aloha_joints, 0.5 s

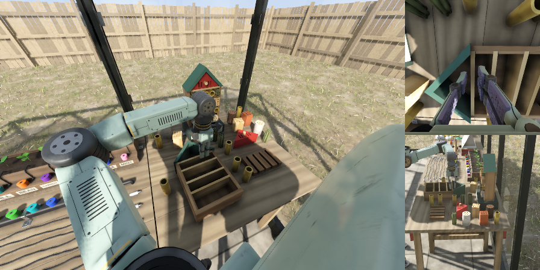R joints -15 102 83 111 77 93 4, 567 -305 96, 1 0 -100, -98 19 -1, 22. Torso joints 582. Base. Camera 224 -50 561, 61 -45 -65, -59 -80 0
[-0.257, 1.774, 1.444, 1.931, 1.344, 1.615, 0.066, 0.18, 0.582, 0.000, 0.000, 0.000]

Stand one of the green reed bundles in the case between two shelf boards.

[-0.094, 1.794, 1.399, 1.662, 1.336, 1.711, 0.593, 0.39, 0.582, 0.000, 0.000, 0.000]
